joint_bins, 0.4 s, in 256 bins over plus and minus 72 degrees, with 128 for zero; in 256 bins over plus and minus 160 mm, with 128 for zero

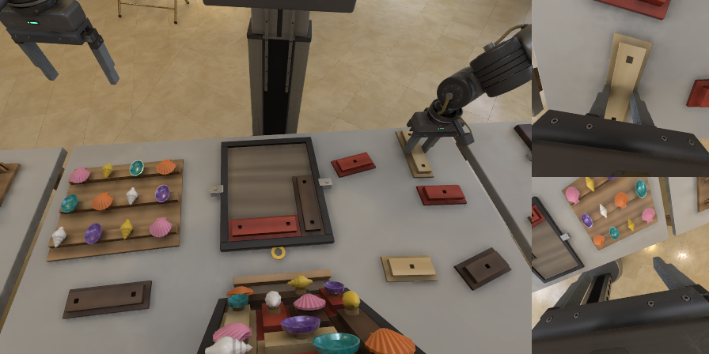R joints 125 54 -117 131 -79 17 164, 404 -348 1072, 0 0 -100, 0 -100 0, 110. L joints 80 69 -124 127 -55 -27 -33, 290 415 803, 0 0 -100, 13 -99 0, 36. Torso joints 772. Camera 807 32 1393, -54 -4 -84, -9 100 1

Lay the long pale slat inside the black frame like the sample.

128 128 128 128 128 128 128 255 133 129 130 133 121 130 134 73 128
